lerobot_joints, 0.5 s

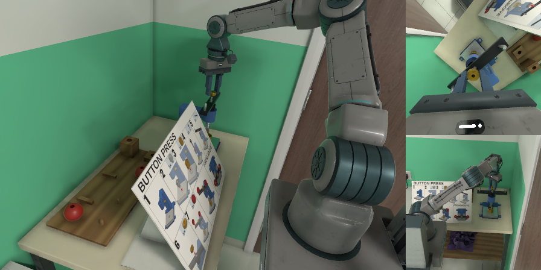R joints 86 48 62 88 -45 71 -158, 426 -421 252, -1 -1 -100, 63 78 -1, 29. Torso joints 592. Base. Camera 256 434 594, 18 -83 -52, -96 -27 11
{"j1.pos": 86.5, "j2.pos": 47.9, "j3.pos": 62.1, "j4.pos": 88.1, "j5.pos": -44.7, "j6.pos": 71.4, "j7.pos": -158.0, "grip.pos": 26, "t1.pos": 591.8, "forward.pos": 0.0, "left.pos": 0.0, "turn_left.pos": 0.0}

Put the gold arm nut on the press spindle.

{"j1.pos": 86.0, "j2.pos": 49.0, "j3.pos": 61.0, "j4.pos": 88.9, "j5.pos": -45.7, "j6.pos": 69.6, "j7.pos": -157.3, "grip.pos": 0, "t1.pos": 591.8, "forward.pos": 0.0, "left.pos": 0.0, "turn_left.pos": 0.0}
